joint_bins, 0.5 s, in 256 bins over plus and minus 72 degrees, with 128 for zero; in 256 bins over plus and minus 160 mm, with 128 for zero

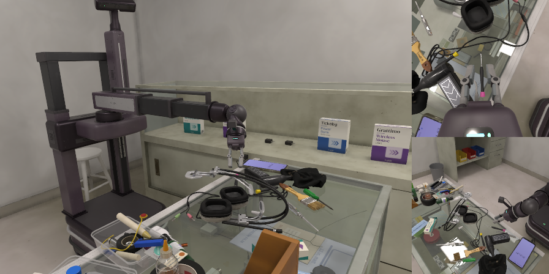R joints 1 193 183 -40 -68 -111, 976 -133 74, 36 -60 -71, -88 -48 -3, 21. Torso joints 462. Camera 1438 -846 396, -61 75 -26, 78 63 -3

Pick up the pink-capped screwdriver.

128 128 128 127 127 127 76 128
